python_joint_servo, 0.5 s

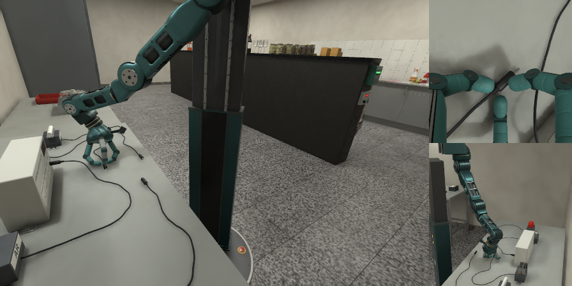R joints 83 39 33 -12 -101 -80, 174 -373 8, 42 36 -83, 90 -27 34, 22, tips 0 -18 135, 18 10 136, -17 10 136. Torso joints 795. Base. Camera 750 168 421, -90 -18 -41, -21 98 5
arm.servo_j([1.444, 0.683, 0.574, -0.203, -1.764, -1.392])
arm.gripper.move(0.022)
arm.move_thumb(0.000, -0.018, 0.135)
arm.move_index(0.018, 0.010, 0.136)
arm.move_middle(-0.017, 0.010, 0.136)
torso.move(0.795)
base.move(0.000, 0.000, 0.000)

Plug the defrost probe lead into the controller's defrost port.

arm.servo_j([1.446, 0.700, 0.521, -0.189, -1.723, -1.390])
arm.gripper.move(0.013)
arm.move_thumb(0.000, -0.014, 0.136)
arm.move_index(0.014, 0.008, 0.136)
arm.move_middle(-0.013, 0.008, 0.136)
base.move(0.000, 0.000, 0.001)
